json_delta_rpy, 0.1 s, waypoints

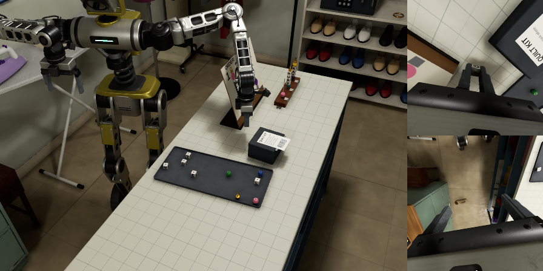R 356 -69 332, 0 0 -100, 0 100 0, 110. L 144 582 80, 0 4 -100, 99 13 1, 17. Base. Camera 1460 680 1113, -75 -16 -64, -18 98 -4

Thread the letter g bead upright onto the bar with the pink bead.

{"right": {"position": {"x": 0.0, "y": 0.2, "z": 0.0}}, "left": {"position": {"x": -45.2, "y": 36.8, "z": 9.5}, "rotation": {"roll": 0.8, "pitch": 0.2, "yaw": 13.4}, "grip": 0.10}}
